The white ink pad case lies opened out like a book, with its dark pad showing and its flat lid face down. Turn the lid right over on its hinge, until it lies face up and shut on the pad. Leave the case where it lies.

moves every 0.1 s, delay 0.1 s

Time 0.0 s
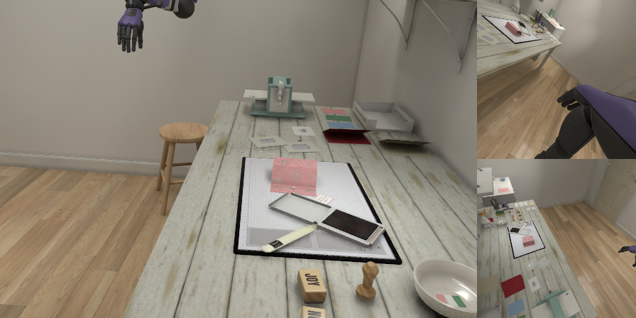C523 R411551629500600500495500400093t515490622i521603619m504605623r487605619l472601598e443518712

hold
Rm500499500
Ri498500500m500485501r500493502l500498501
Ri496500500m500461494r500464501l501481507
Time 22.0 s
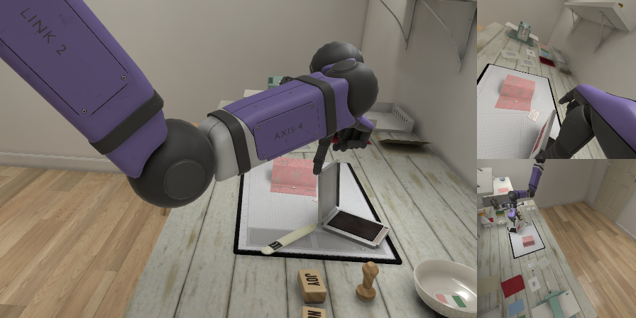C523 R550573431497599512561493579064t515490622i515603619m507536586r492531577l482532569e483546353

R496500502492499487500
R497500502492499489500
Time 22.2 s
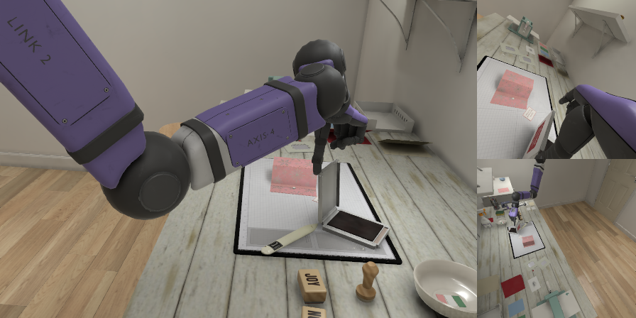C523 R550573431508599507559489580064t515490622i515603619m507536586r492531578l482532570e476549353

R498500502493500490500
R497501502493500491500
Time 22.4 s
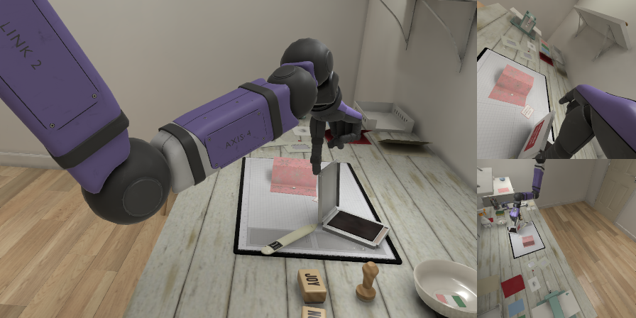C523 R549573431516599501558490581064t515490622i515603619m507536587r492531578l482532570e471551354

R498501502493500491500
R500502501491500491500
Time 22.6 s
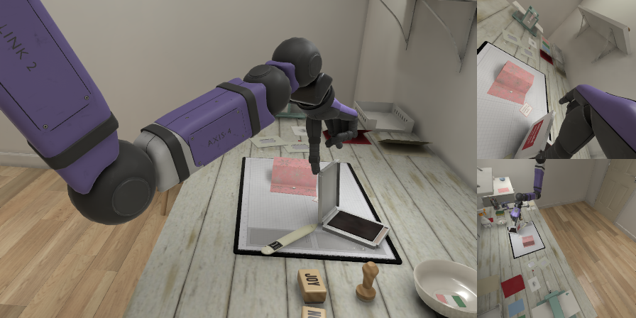C523 R549573432522598497557490582064t515490622i515603619m507536587r492531578l482532570e467552356

R499504502489500490500
R499505503488500490500
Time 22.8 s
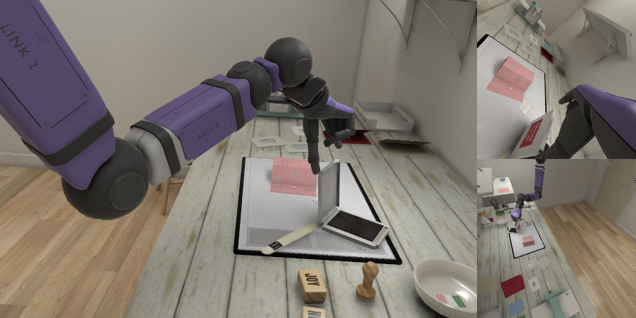C523 R549573432528596492556491582064t515490622i515603619m507536587r492531578l482532570e465552359

R498506503486501489500
R499507502485502488500
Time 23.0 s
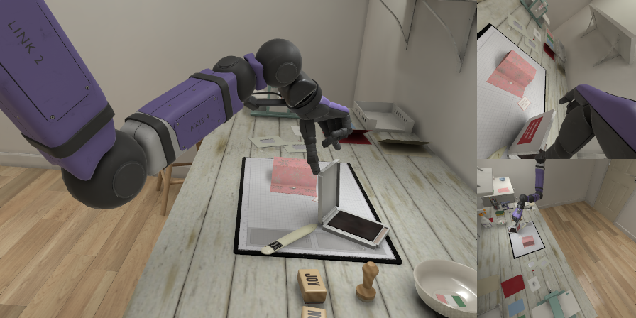C523 R548574432534593484555494583064t515490622i515603619m507536587r492531578l482532570e463551364

R499507502485502488500
R500507501485502488500
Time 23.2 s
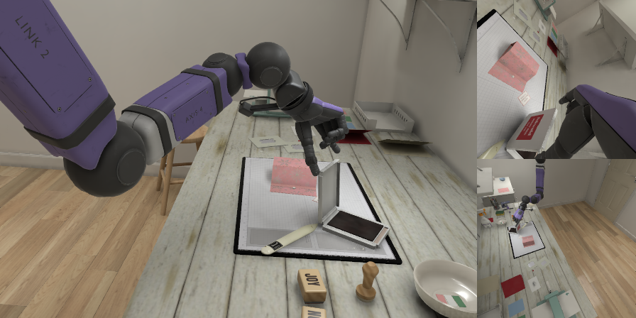C523 R548575432541587475556497583064t515490622i515603619m507536587r492531578l482532570e462549368

R500506501486502488500
R500507502486502488500
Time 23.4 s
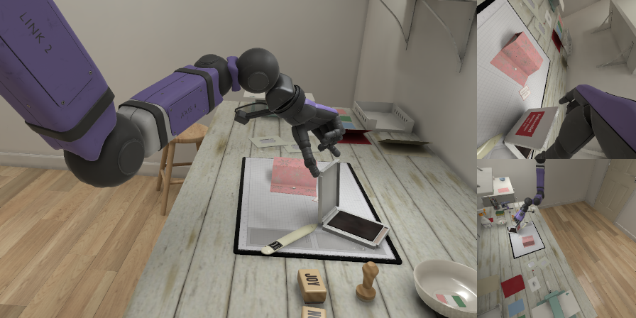C523 R549576432548580465557501582064t515490622i515603619m507536587r492531578l482532570e461548372

R500507501486503488500
R500505501487503489500
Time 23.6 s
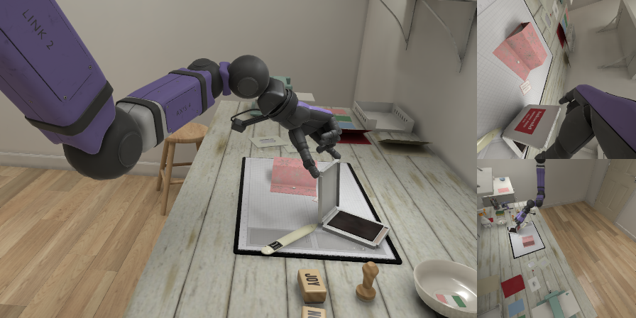C523 R549577432554572457558505581064t515490622i515603619m507536587r492531578l482532570e460547374

R500503500492501493500
R500501500497500497500
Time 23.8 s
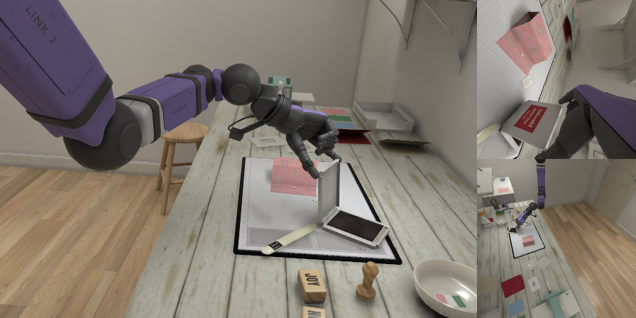C523 R549578431559563449560508579064t515490622i515603619m507536587r492531578l482532570e459545378

hold
hold
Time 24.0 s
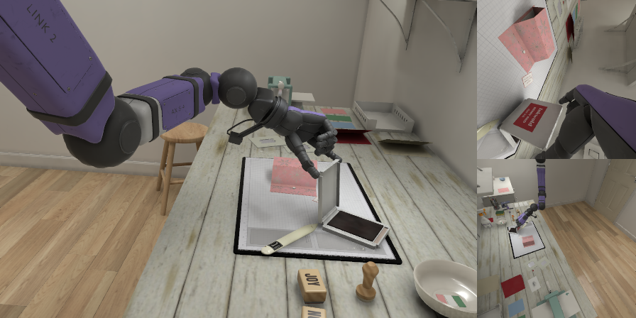C523 R549578431560560447561508579064t515490622i515603619m507536587r492531578l482532570e458545378

R503504499498499497500
R505508497496499494500
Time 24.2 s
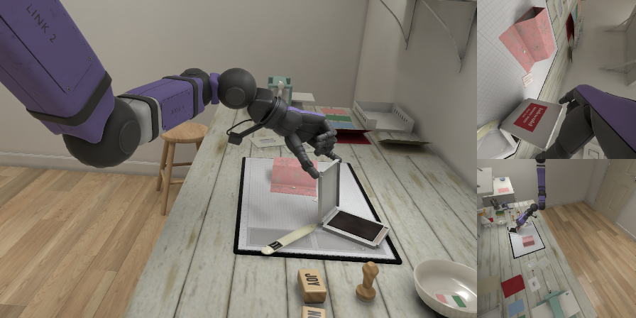C523 R549578431560560447561508579064t515490622i515603619m507536587r492531578l482532570e458545378

R503510496497499495500
R502507499
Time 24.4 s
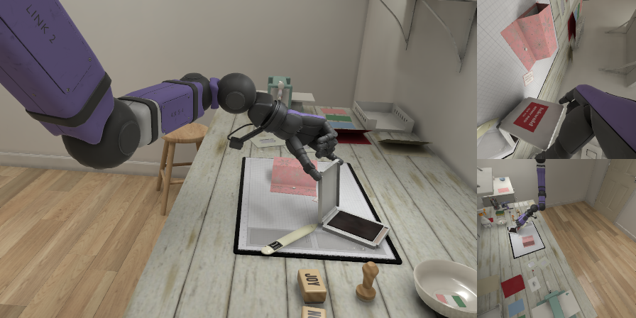C523 R550580431564555446560508579064t515490622i515603619m507536587r492531578l482532570e458546377

hold
hold
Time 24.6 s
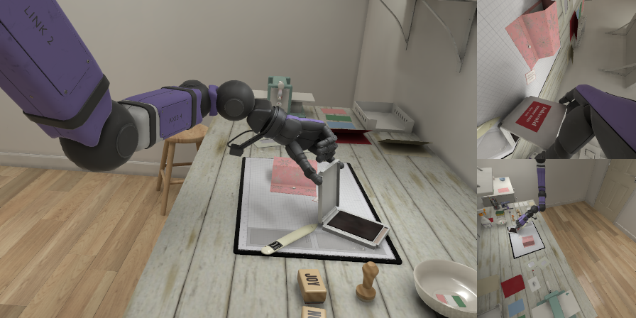C523 R550581430565554446560508580064t515490622i515603619m507536587r492531578l482532570e458546377

R500500500
Rt500509500i500493502
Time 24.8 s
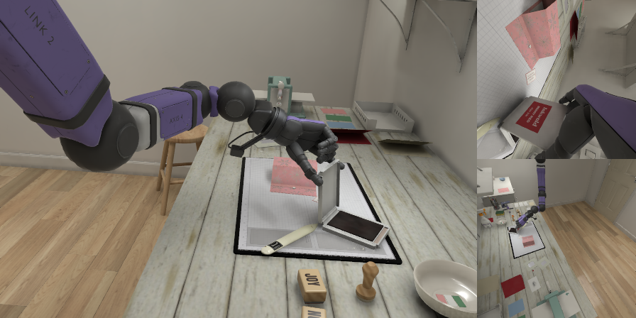C523 R551581430565554446560507580064t515490622i515603619m507536587r492531578l482532570e458546377

Rt500503501i500497501
Rt500507501i500493502m500499497r500499497l501500498
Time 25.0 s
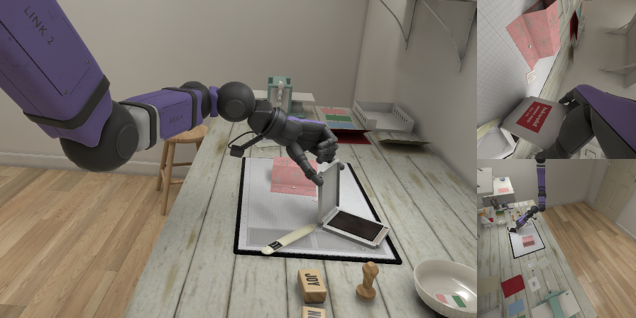C523 R551582430565554446560507580059t515495622i515600620m507536587r492531578l482532570e458546377

Rt500501500i500501500m499500500r500500499l500500501
Rt500506500i500497501m500499499r500500498l500500499
Rt500508501i500494502m500498496r500499496l501499497
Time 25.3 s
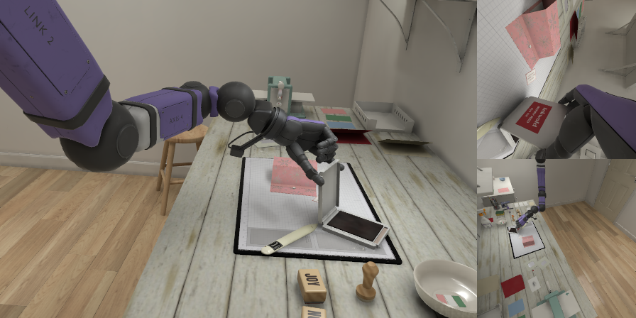C523 R551582430565554446560507580057t515495623i515599620m506536585r492531577l482532569e458546377

hold
Rt500509501i500492502m500498496r500499496l502499496
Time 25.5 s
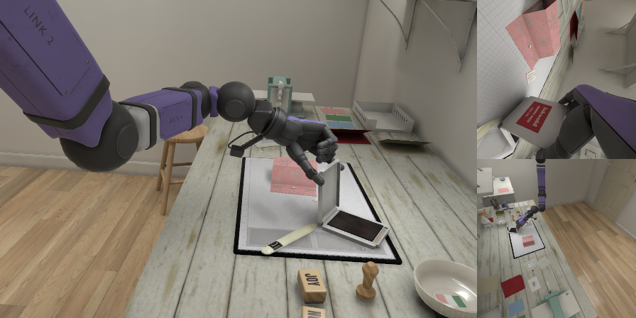C523 R551582430565554446560507580055t515497622i515599620m506535585r492531576l482532568e458546377

Rm500499496r500499496l502500496
Rm500499496r500499496l501500496
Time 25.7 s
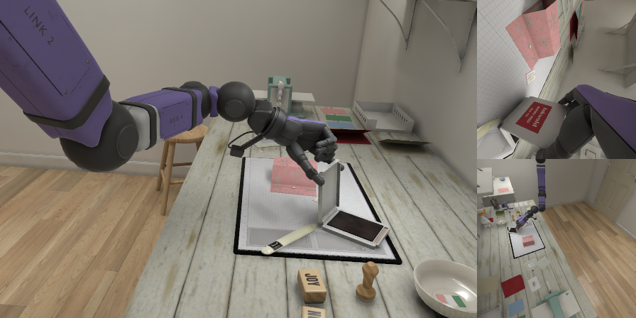C523 R551582430565554446560507580054t515496623i515598620m506534581r492530574l483531566e458546377

Rm500499496r500499496l501500496
R503499498502500504500m500499496r500499496l500500497
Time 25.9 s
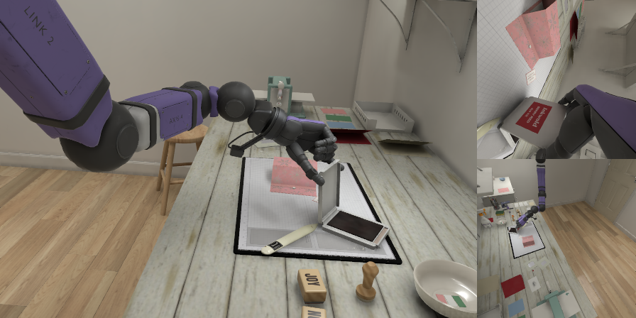C523 R551582430565554446560507580054t515496623i515598620m506533579r492530572l484531563e458546377

R508497494506500510500m500499496r500499496l500500497
R513496490509500514500m501499496r500499496
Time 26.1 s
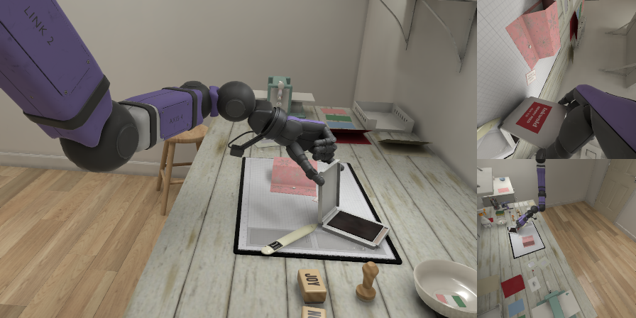C523 R551582430564556447560508580054t515496623i515598620m506533577r492529570l484531560e458546376

R514497489510500515500
R513499490511499515500t500510500m500500497r500500497
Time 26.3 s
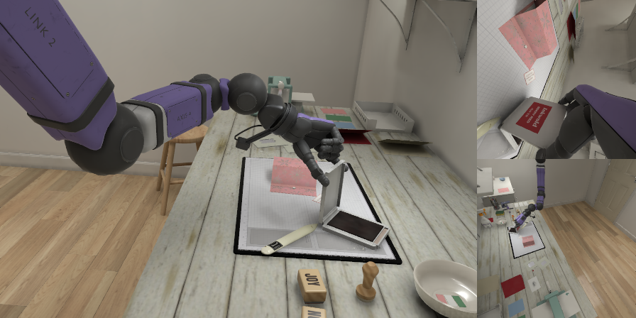C523 R553581428558565451559508580053t515496623i515598620m507532574r492528567l483531559e461546375

R514500491511500515500
R514501490511500515500
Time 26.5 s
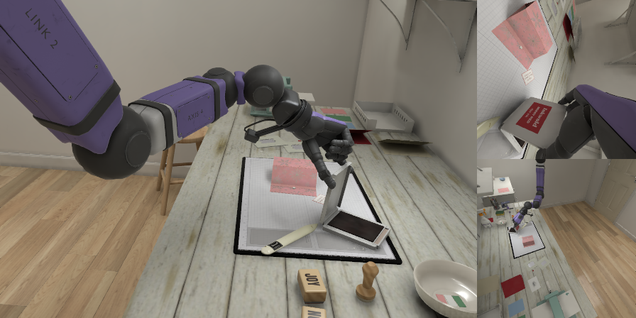C523 R556581427550575456558508581053t515496622i515597620m507532573r492528566l483531558e464547372

R514501491511500515500
R513502490510499515500
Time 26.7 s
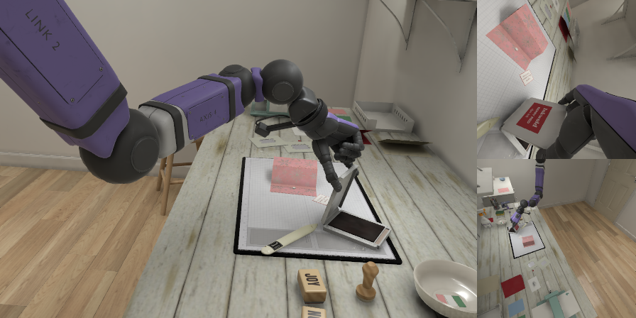C523 R558581425542583462557508582053t515497622i515597620m507532571r492528566l483531558e467547370

R512503492510500514500
R511503493509500512500
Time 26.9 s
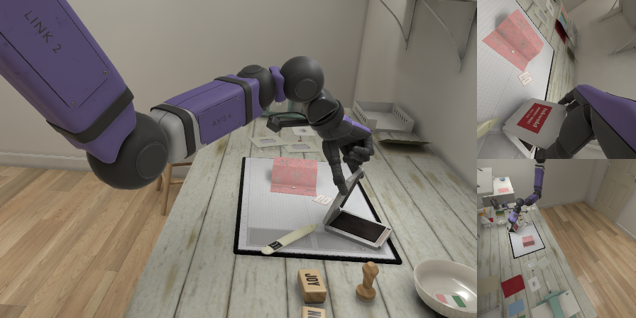C523 R561582423532589469556509582053t515497622i515598620m507532571r492528566l483531558e470547366

R509504493508500511500
R508504494507500510500
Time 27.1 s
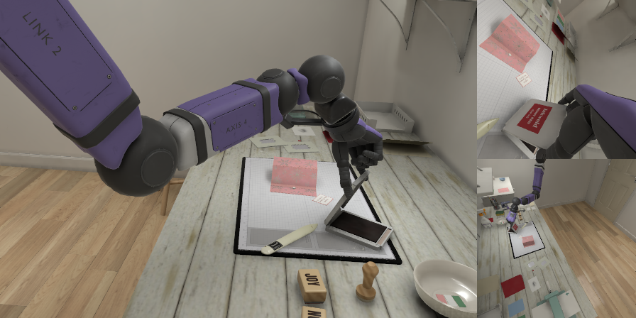C523 R563583422524594475555508583053t515497622i515598620m507532571r492528566l483531558e474547363

R507505495507500509500
R507505496507500509500
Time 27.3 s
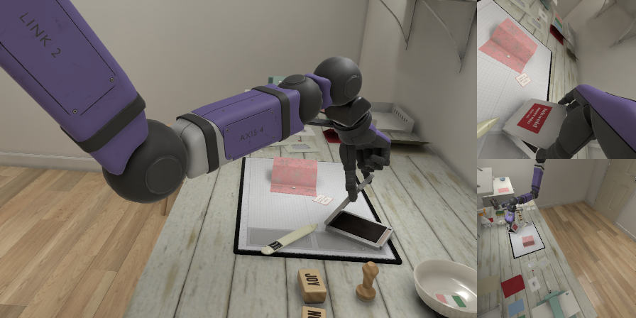C523 R564584421517596479555508583053t515497622i515598620m507532571r492528566l483531558e477547359

R508507495508500510500
R510508495510499513500
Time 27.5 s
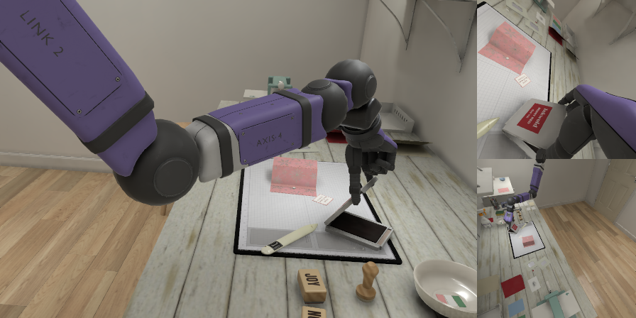C523 R565585420511598483555508583053t515497622i515598620m507532571r492528566l483531558e482546356

R510510494511499515500
R511511494512500516500
